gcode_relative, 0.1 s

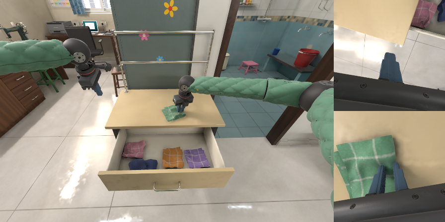R 823 -85 816, 18 9 -98, 35 -94 -2, 17. L 708 328 1013, 24 1 -97, -97 -3 -24, 0. Base. Head 0 39. Camera 148 2 1361, 77 0 -64, 0 -100 0

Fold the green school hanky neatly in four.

T1 G91 G1 X0.0 Y0.0 Z0.0 A0.0 B0.0 C0.0 S12.2
